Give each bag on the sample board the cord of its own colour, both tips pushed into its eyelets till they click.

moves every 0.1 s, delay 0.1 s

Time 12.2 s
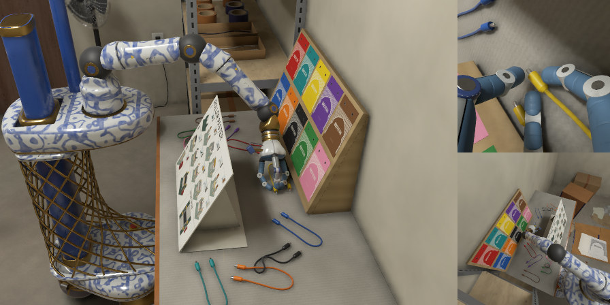C534 R538733544508567426493574567021t500481647i516508646m484508646e470641607

Rm498505501
Ri502505502m498506501
hold
Rm499506502
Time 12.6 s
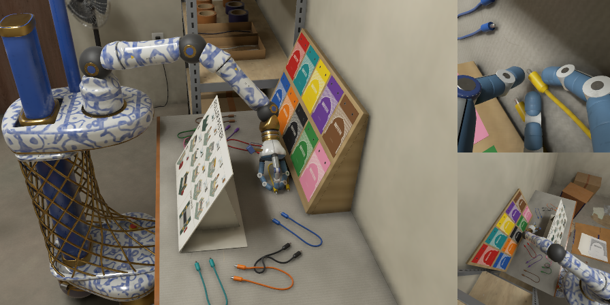C534 R538733544508567426493574567021t500481647i516509646m484509646e470641607

hold
Ri503505502
hold
Ri503506502m498506502
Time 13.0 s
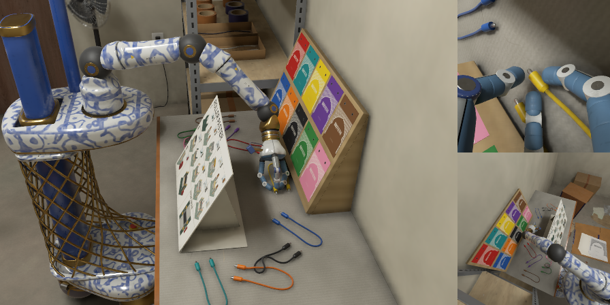C534 R538732544508567426493574567021t500481647i516509647m484509646e470641607

R500505499500501500500
R501506499
Rm497506502
hold
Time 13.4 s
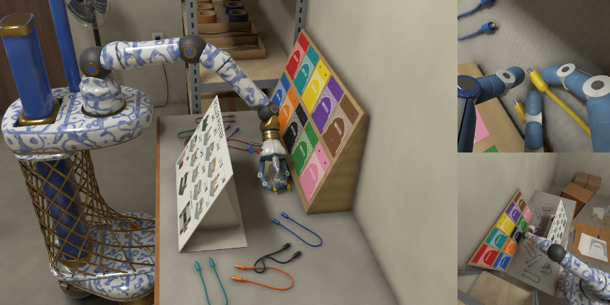C534 R538733544508567426494574567021t500481647i517508647m485509646e471642607

hold
Rt500505500i493498500m506497501
Ri485494496m513492496
hold
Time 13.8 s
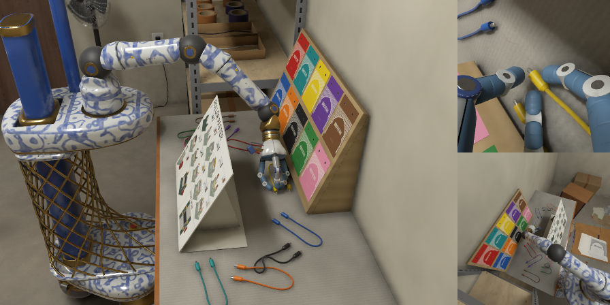C534 R538733545508567426494574567019t500482647i517507647m485508646e471642607

Ri492499498m508498497
Ri493502499m508502498
Ri494503499
hold
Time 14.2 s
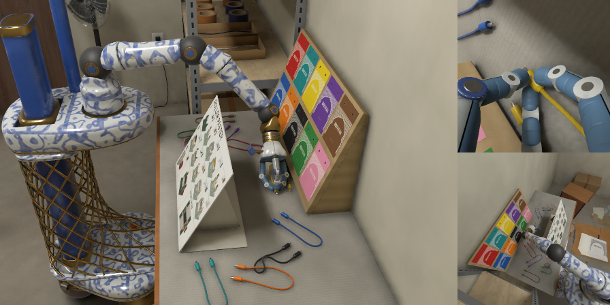C534 R538734544507567426494574567009t500486647i511502646m489502646e471642607

hold
hold
R499498499
R499495499
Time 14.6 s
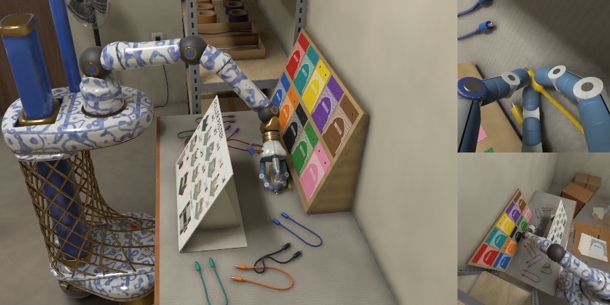C534 R538734544507567426494574567009t500486647i512503647m489503646e471642607

R500490500
R500487500
R500486500
R500486500
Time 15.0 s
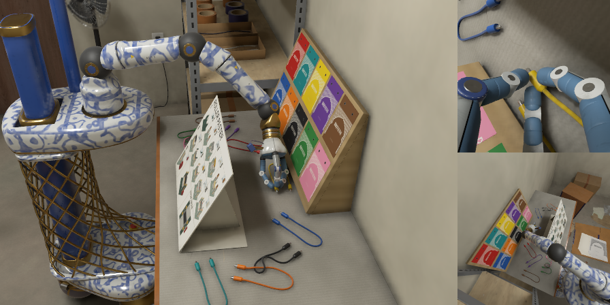C534 R538730544507567426493574567010t500486647i512505648m489505647e470639607

R500492500
hold
R500500500
hold
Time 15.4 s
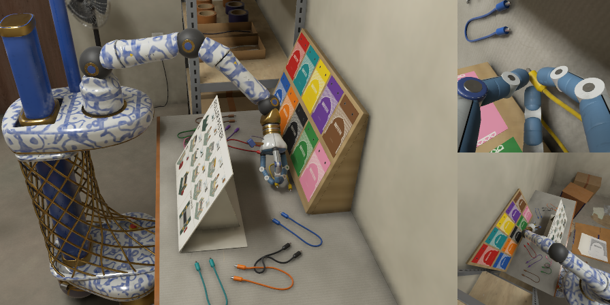C534 R538726544507567426493574567010t500486647i512505648m489505647e469636607

hold
hold
hold
hold
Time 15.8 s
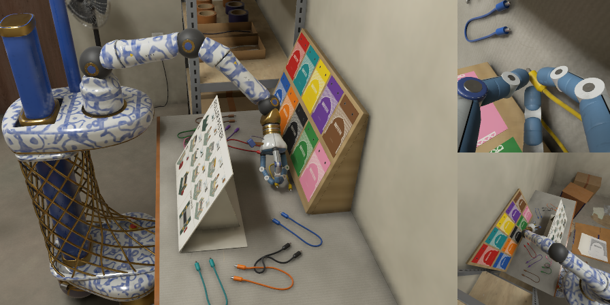C534 R538726544507567426493574567010t500486647i512505648m489505647e469636607

hold
R498481502501498498500
R497460505502495495500
R495445507506491488500
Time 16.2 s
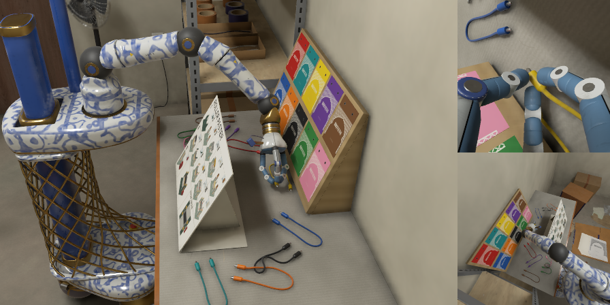C534 R538723544509568427493574567010t500486647i512505648m489505647e468632607

R494437507510487482500e460425501
R492434507512486480500e452429498
R493434508513488480500e450441497
R494434507513489480500e449451494
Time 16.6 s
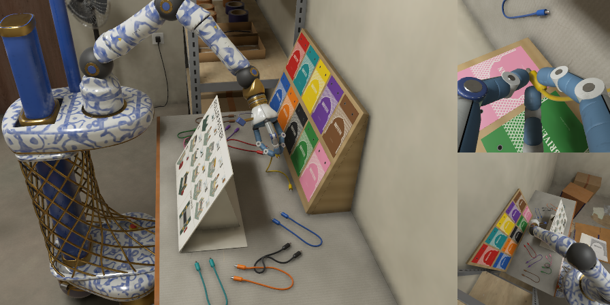C534 R536696548538570440498566575010t500486647i512505648m489505647e453602609

R494436506513489480500
R495447506512490483500
R497458505510491487500
R498462504509492488500
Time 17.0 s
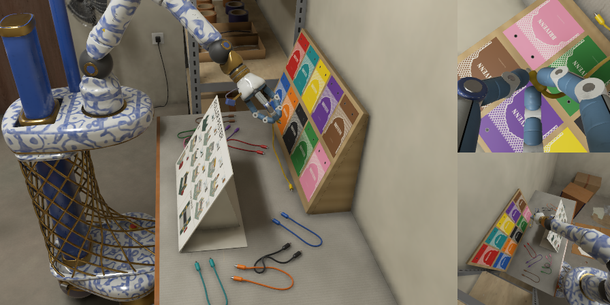C534 R534669552566564461502550586010t500486647i512506648m489505647e432585606

R497469506508492490500e464491464
R498480512507492494500e467498458
R499484513506492495500e471503458
R500485514506491495500e473507459
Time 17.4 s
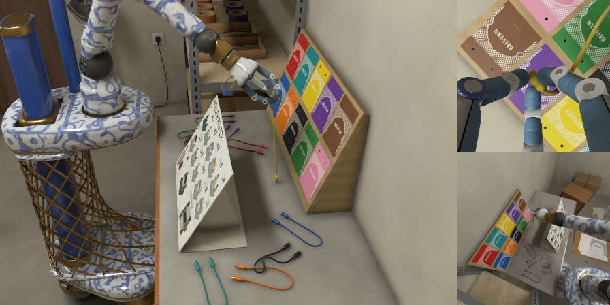C534 R533656556578558477497540592010t500486647i512506648m489505647e416580591

R499485514506491495500e476510460
R499486518508490496500e476516456
R499491533511485498500e477532439
R498494547514480499500e482550427
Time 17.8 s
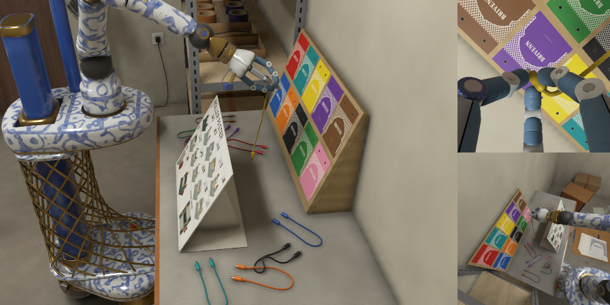C534 R533650564583555493487532594010t500486647i512506648m489505647e405584575

R498493552515477500500e495563429
R503493552515475501500e514571440
R519496545513473503500e543581455
R535500535511471504500e568582477
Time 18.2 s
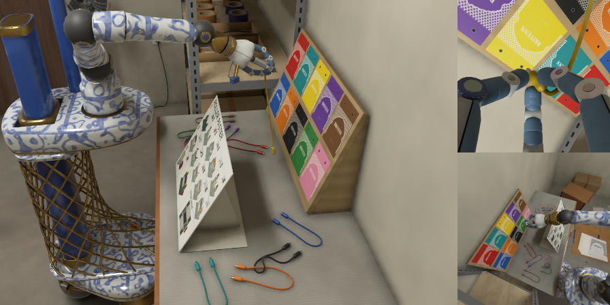C534 R532647588579554531457513589010t500486647i512506648m489505647e404607548

R546504521506471502500
R550505511500474499500
R547507507499483498500
R544509505499493499500
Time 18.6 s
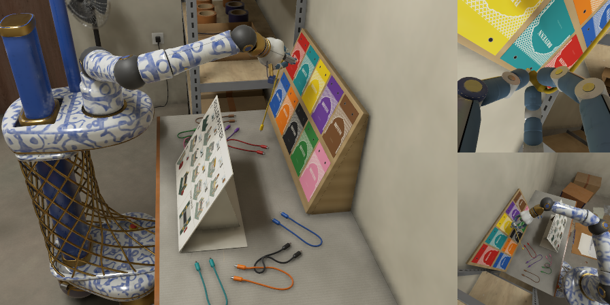C534 R550648600556553564423504564010t500486647i512506648m489505647e436635549

R534508503499498499500
R523506502
R512503499
hold
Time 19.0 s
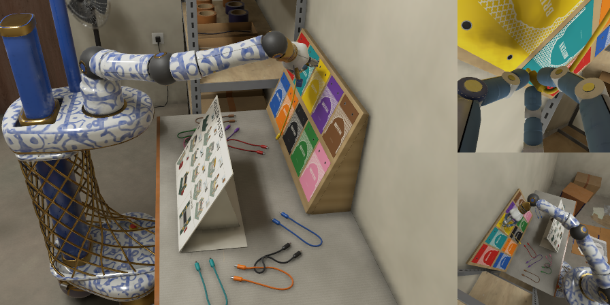C534 R564652603550553569418505557010t500486647i512506648m489505647e454639565

R501499499
hold
R500499500500501500500
hold
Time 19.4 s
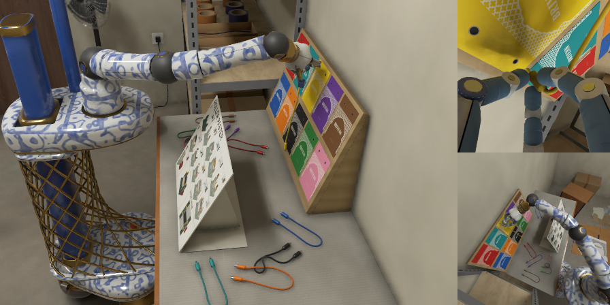C534 R566652602551553568418506558010t500486647i512506648m489505647e454639566

hold
R500500499
hold
hold
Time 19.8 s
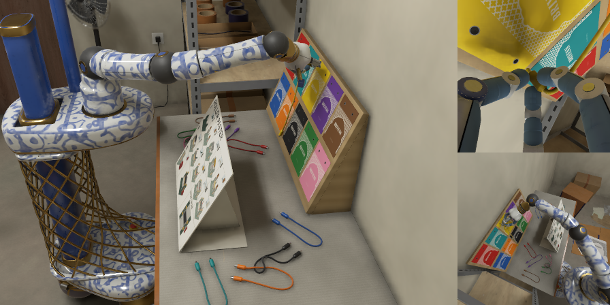C534 R566652602552553567419505558010t500486647i512506648m489505647e454639565

hold
R503499498
R506498496
R507500497
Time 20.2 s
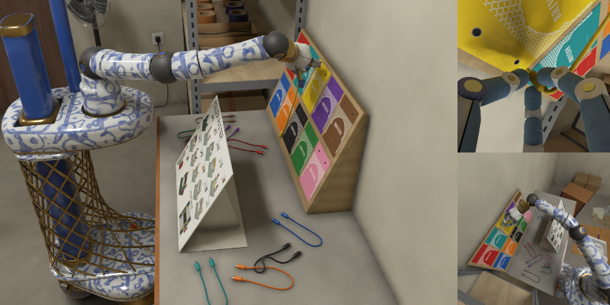C534 R566652602552552568419505558010t500486647i512506648m489505647e455639566

R507502499
R506502501
R504501502
R503500502
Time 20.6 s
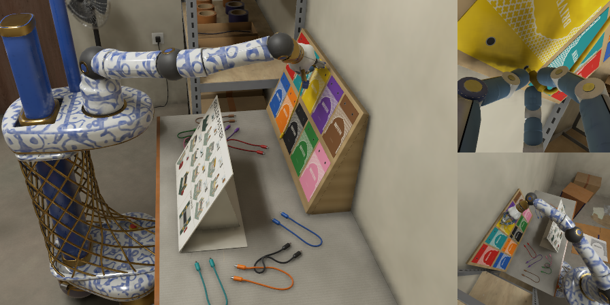C534 R569652601552552568419505558010t500486647i512506648m489505647e458639572

R503500502
R503500502
R502500502i492498497m508498497
Ri490497496m510496496
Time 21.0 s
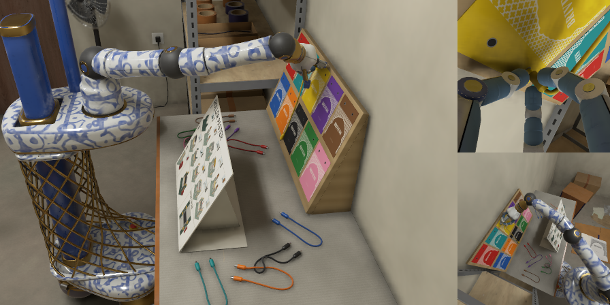C534 R570652602552552568419505558010t500486647i512506648m490505647e460639574

R501501500i489496496m511495496
Ri488495496
Ri487495495
hold
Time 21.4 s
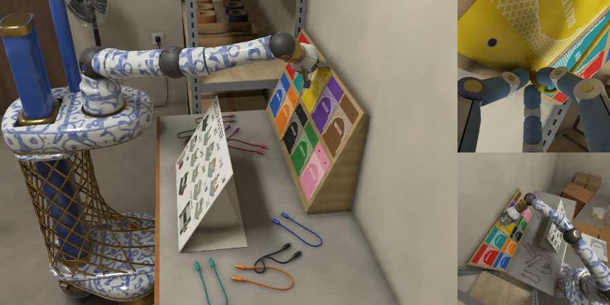C534 R570652602552552568419505558009t500486647i512505648m490504647e460639575

hold
hold
hold
hold
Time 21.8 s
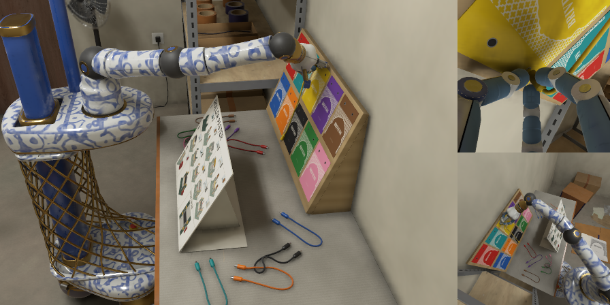C534 R570652602552552568419505558008t500486647i511504648m490503648e460639575

hold
hold
hold
hold
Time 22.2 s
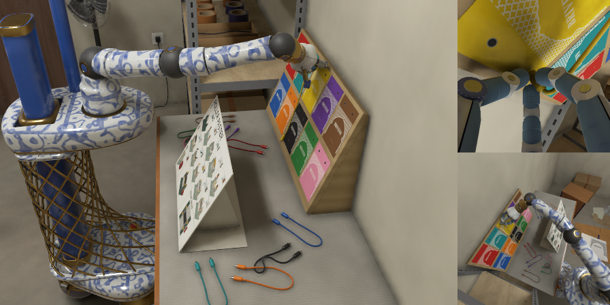C534 R570652602552552568419505558008t500486647i511504648m490503648e460639575

hold
hold
hold
hold
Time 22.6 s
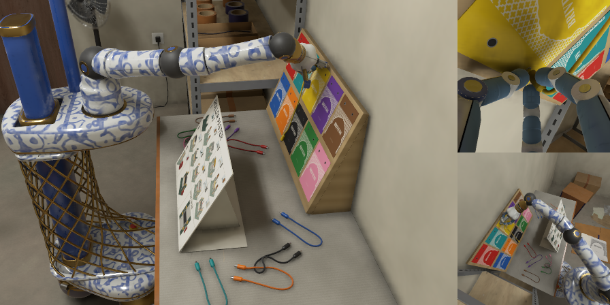C534 R570652602552552568419505558008t500486647i511504648m490503648e460639575

hold
hold
hold
R502501501
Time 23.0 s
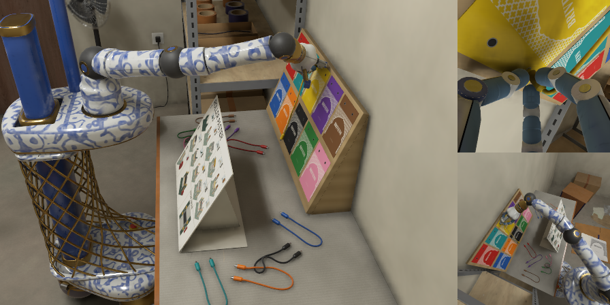C534 R570652602552552568419505558008t500486647i511504648m490503648e460639575

hold
R502501501
R503500501
R503501501
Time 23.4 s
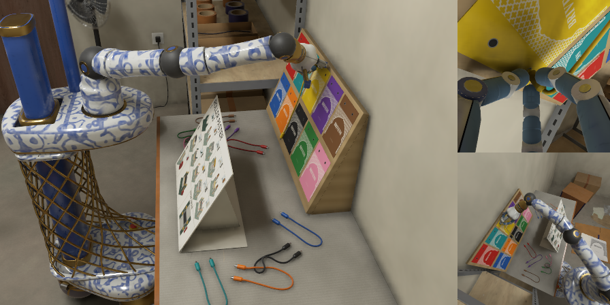C534 R570652602552552568419505558008t500486647i511504648m490503648e460639575

R502502500
R502503500
R502503501
hold
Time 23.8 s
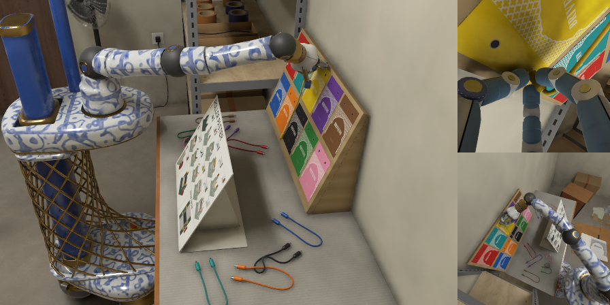C534 R571652602552552568419505558008t500486647i511504648m490503648e461639576

R502501502
hold
hold
hold
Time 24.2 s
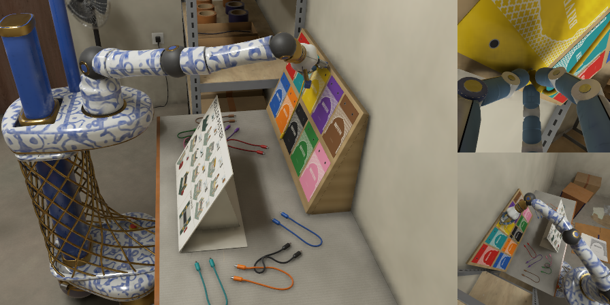C534 R571652602552552568419505558008t500486647i511504648m490503648e461639576

hold
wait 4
Ri492498497m507498497
Ri498499499m502500499
Rt500499500i501500500m499500500
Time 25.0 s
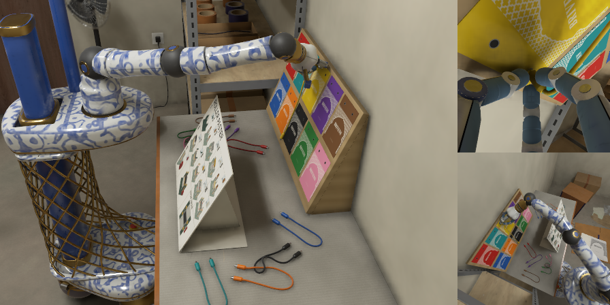C534 R571652602552552568419505558008t500486647i511504648m490503648e461639576

Rt500498500i501501500m499501500
Rt500497500i501501500m498501500
R500500500t500496500i502502500m498502500
Rt500493500i506505499m494505499
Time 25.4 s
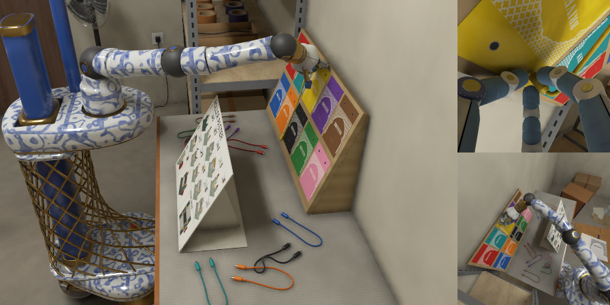C534 R571653602552552568419505558011t500485646i513505648m488503648e461639576

Rt500492500i505504498m496505499
Rt500492501i502503498
Rt500492502i500501499
R501500499499502499500t500493503i499500500m500501500
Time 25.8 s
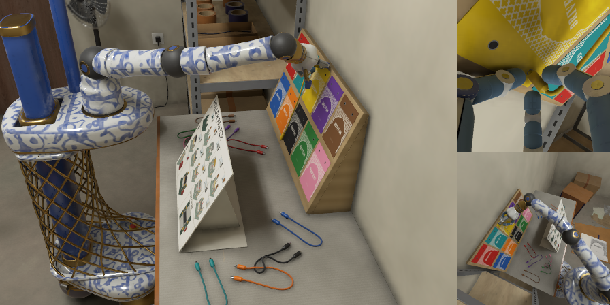C534 R571653602552552568419505558021t500482644i517509647m484508647e461639576

R500500500498506497500t500492503m501500500
R498501500497510494500t500492504
R496501501497512493500t500491504
R496501503495517491500e468486468
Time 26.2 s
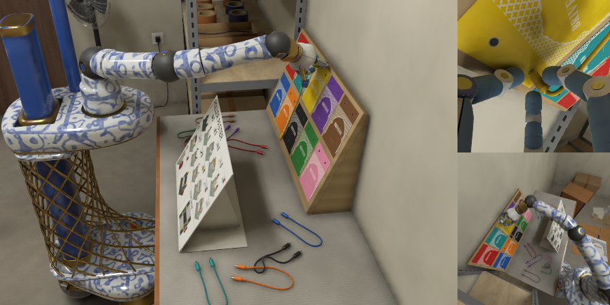C534 R571653602560552561424511565022t500480645i516509647m484509647e454638565

R496502505493522488500
R495502505495518489500
R496502503498511493500t500500501
R499502502498508496500t500506499
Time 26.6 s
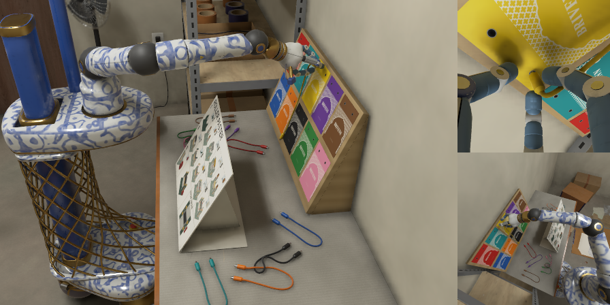C534 R570653603581545537448527581026t500473648i516509647m484509647e441625556

R499502502498507497500t500509498
R499510509497506498500
R499506505497506498500
R499491496499506497500
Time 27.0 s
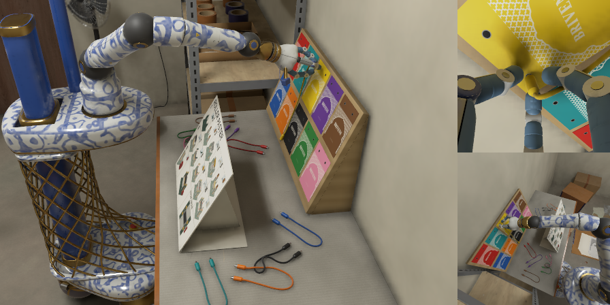C534 R569656605587541527458532585021t500481647i516509647m484509647e439607569

R498489493e497482524
Re499495508
hold
hold
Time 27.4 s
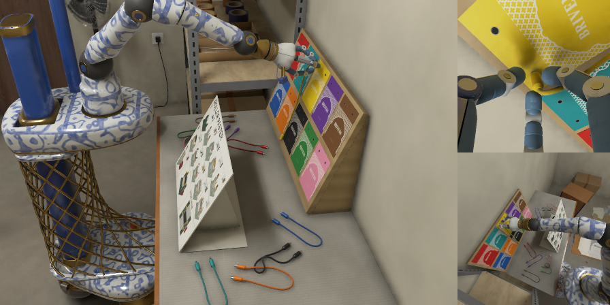C534 R569653603589539523463534587020t500482647i516509647m484509647e438597581

hold
hold
hold
hold
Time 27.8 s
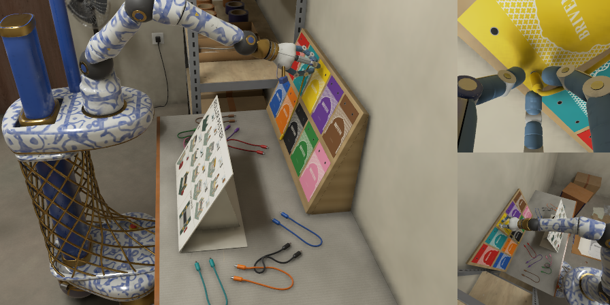C534 R569654603589539522463534587020t500482647i516509647m484509647e438597581

hold
hold
hold
hold
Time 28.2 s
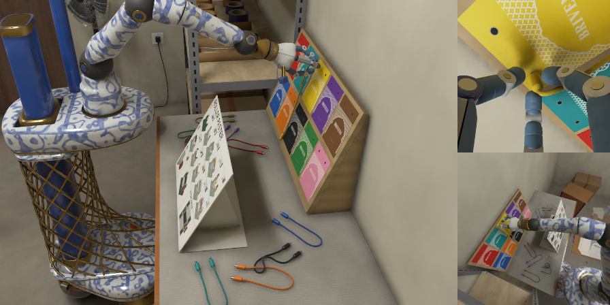C534 R569654604589539522463534587020t500482647i516509647m484509647e438597581

hold
Rt500504500i497498500m504498500
Rt500505500i496498500m505497500
Rt500505500i495498500m505497500
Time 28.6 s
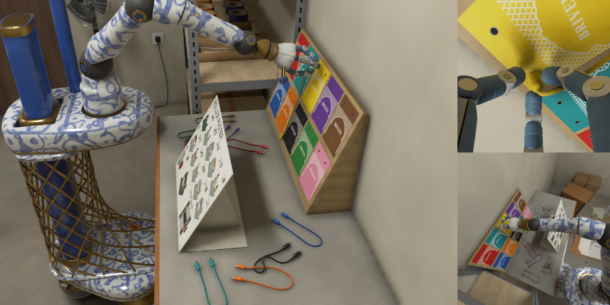C534 R569654604589539522463534587019t500483647i516509647m485508647e438597581

Rt500505500i495498500m504498500
Rt500503499i496498498m505497498
Rt500508496i489494494m512494493
Rt500501500i496499499m503499499
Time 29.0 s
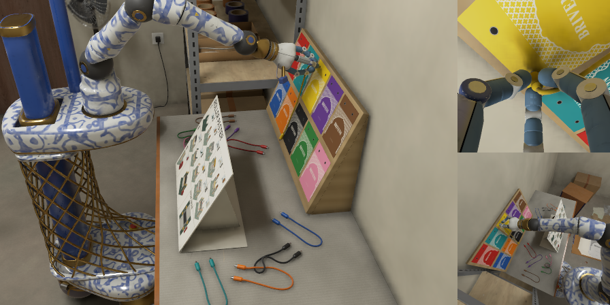C534 R569654604589539522463534587010t500489647i512507647m488506648e438597581

Rt500501500i496499499m505499498
R501500500t500505498i490496495m511495495
R503501500t500511494i483492490m518491490
R503501500t500510495i485492491m516492491
